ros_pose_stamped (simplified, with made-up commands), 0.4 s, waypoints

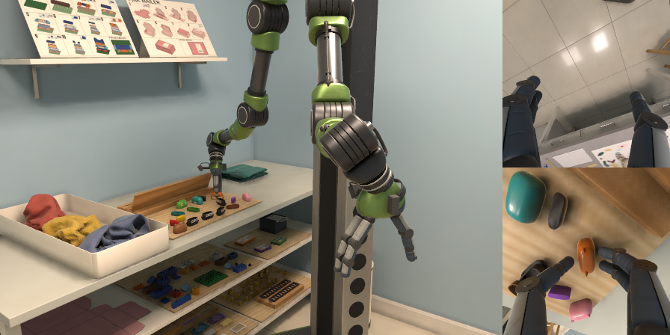R 198 -557 40, 0 1 -100, -33 -94 -1, 36, tips 0 -27 145, 12 26 147, -12 26 146. L 253 740 271, 0 0 -100, -100 0 0, 126, tips 0 75 145, 12 -74 147, -12 -74 147. Base. Camera 732 1392 632, -33 -92 -23, -94 34 -1
right_pose: {position: {x: 0.1983, y: -0.5567, z: 0.0404}, orientation: {x: -0.986, y: 0.169, z: 0.001, w: 0.003}}
right_gripper: {position: 0.0356}
right_thumb: {thumb_x: 0.0000, thumb_y: -0.0266, thumb_z: 0.1453}
right_index: {index_x: 0.0115, index_y: 0.0262, index_z: 0.1467}
right_middle: {middle_x: -0.0115, middle_y: 0.0260, middle_z: 0.1465}
left_pose: {position: {x: 0.2535, y: 0.7401, z: 0.2705}, orientation: {x: 0.707, y: -0.707, z: 0.000, w: 0.001}}
left_gripper: {position: 0.1261}
left_thumb: {thumb_x: 0.0000, thumb_y: 0.0752, thumb_z: 0.1454}
left_index: {index_x: 0.0115, index_y: -0.0741, index_z: 0.1465}
left_middle: {middle_x: -0.0115, middle_y: -0.0741, middle_z: 0.1465}
base: {forward: 0.0000, left: 0.0000, turn_left: 0.000}

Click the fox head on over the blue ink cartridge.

right_pose: {position: {x: 0.1984, y: -0.5568, z: 0.0304}, orientation: {x: -0.985, y: 0.172, z: 0.000, w: 0.000}}
right_gripper: {position: 0.0097}
right_thumb: {thumb_x: 0.0000, thumb_y: -0.0179, thumb_z: 0.1453}
right_index: {index_x: 0.0115, index_y: 0.0176, index_z: 0.1467}
right_middle: {middle_x: -0.0115, middle_y: 0.0174, middle_z: 0.1465}
left_pose: {position: {x: 0.2535, y: 0.7399, z: 0.2706}, orientation: {x: 0.707, y: -0.707, z: 0.000, w: 0.002}}
base: {forward: 0.0000, left: 0.0001, turn_left: 0.000}
